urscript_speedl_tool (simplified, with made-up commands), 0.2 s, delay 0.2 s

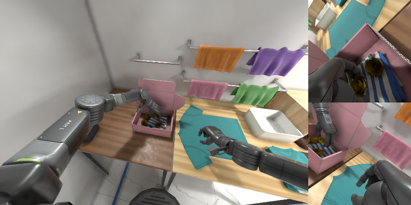R 250 531 290, -19 95 24, -6 -26 96, 8, tips 15 30 124, 15 64 125, 7 44 74, -10 40 66, -22 39 59. L 6 614 504, -6 99 15, -98 -9 20, 35, tips 15 -23 125, 24 -72 125, 6 -73 125, -10 -41 65, -21 -39 59. Base. Head 8 42. Camera 1434, 0 68 73, 100 0 0

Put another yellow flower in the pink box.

right: speedl(in_tool([0.000, 0.000, 0.000, 0.00, 0.00, 0.00]), a=5)
right: rq_move(232)
right: set_thumb([0.000, 0.000, 0.000])
right: set_index([0.000, 0.000, 0.000])
right: set_middle([0.000, 0.000, 0.000])
right: set_ring([0.000, 0.000, 0.000])
right: set_little([0.000, 0.000, 0.000])
left: speedl(in_tool([-0.002, -0.001, 0.012, 0.00, 0.00, 0.00]), a=5)
left: rq_move(168)
left: set_thumb([0.000, 0.000, 0.000])
left: set_index([0.000, 0.000, 0.000])
left: set_middle([0.000, 0.000, 0.000])
left: set_ring([0.000, 0.000, 0.000])
left: set_little([0.000, 0.000, 0.000])
set_base([0.000, 0.000, 0.00])
set_head([0.00, 0.00])
